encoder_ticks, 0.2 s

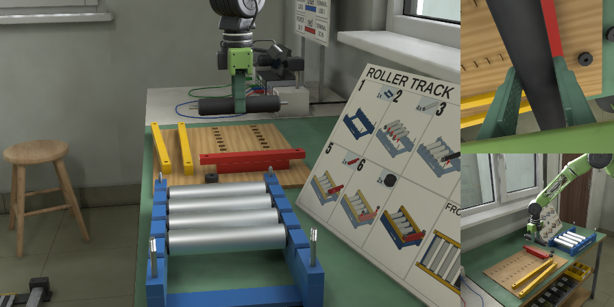R joints -10 52 85 0 43 36, 966 167 144, 0 0 -100, -43 -90 0, 37. Torso joints 699. Base. Camera 351 -797 434, 49 81 -32, 85 -53 -2
1929,2638,3013,2049,2538,2457,37,699,0,0,2048

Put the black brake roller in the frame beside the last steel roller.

1957,2609,3081,2049,2500,2435,0,699,0,0,2048
